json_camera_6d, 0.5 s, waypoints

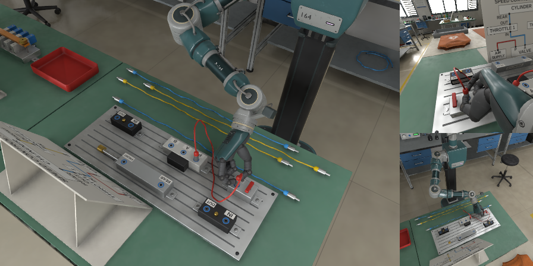R 100 131 853, 26 95 18, -90 30 -32, 3, tips 17 34 106, 18 58 108, 7 45 63, -10 43 56, -22 42 51. Base. Camera 782, 3 -66 -75
{"arm": {"position": [0.100, 0.131, 0.853], "rotation": [0.362, 0.080, -0.929, -0.896, 0.304, -0.323], "gripper": 0.003, "thumb": [0.017, 0.034, 0.106], "index": [0.018, 0.058, 0.108], "middle": [0.007, 0.045, 0.063], "ring": [-0.010, 0.043, 0.056], "little": [-0.022, 0.042, 0.051]}, "base": [0.000, 0.000, 0.000]}

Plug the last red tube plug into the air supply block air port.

{"arm": {"position": [0.097, 0.136, 0.862], "rotation": [0.377, 0.076, -0.923, -0.895, 0.287, -0.342], "gripper": 0.001, "thumb": [0.020, 0.059, 0.090], "index": [0.024, 0.035, 0.091], "middle": [0.007, 0.045, 0.063], "ring": [-0.010, 0.043, 0.055], "little": [-0.022, 0.042, 0.051]}, "base": [0.000, 0.000, 0.000]}
